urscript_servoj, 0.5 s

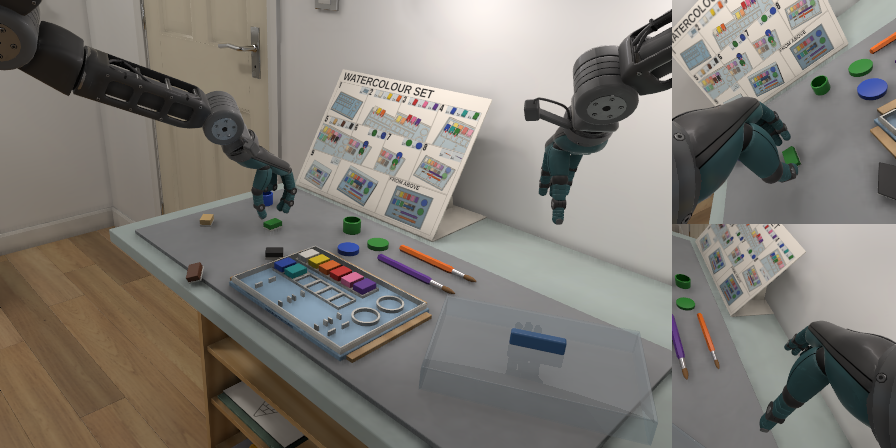R joints 3 84 -66 130 -14 -42 91, 287 -309 179, -1 0 -100, 99 14 -1, 96, tips 15 -12 123, 21 106 124, 4 106 125, -13 107 122. L joints -3 43 -45 99 9 -33 31, 374 195 55, -1 0 -100, -91 42 1, 36, tips 15 -21 124, 24 -72 125, 6 -72 125, -10 -40 66. Torso joints 557. Base. Camera -618 -257 507, 87 28 -41, 32 -95 3
servoj([0.0515, 1.4646, -1.1490, 2.2729, -0.2425, -0.7254, 1.5851]) # right
rq_move(0) # right
set_thumb([0.015, -0.012, 0.123]) # right
set_index([0.021, 0.106, 0.124]) # right
set_middle([0.004, 0.106, 0.125]) # right
set_ring([-0.013, 0.107, 0.122]) # right
servoj([-0.0540, 0.7474, -0.7933, 1.7283, 0.1532, -0.5719, 0.5462]) # left
rq_move(158) # left
set_thumb([0.015, -0.021, 0.124]) # left
set_index([0.024, -0.072, 0.125]) # left
set_middle([0.006, -0.072, 0.125]) # left
set_ring([-0.010, -0.040, 0.066]) # left
set_torso([0.557])
set_base([0.000, 0.000, 0.0000])

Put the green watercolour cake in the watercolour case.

servoj([0.0518, 1.4651, -1.1489, 2.2731, -0.2414, -0.7249, 1.5846]) # right
servoj([-0.0265, 0.7376, -0.8057, 1.6733, 0.1773, -0.5386, 0.5260]) # left
set_ring([-0.010, -0.040, 0.065]) # left
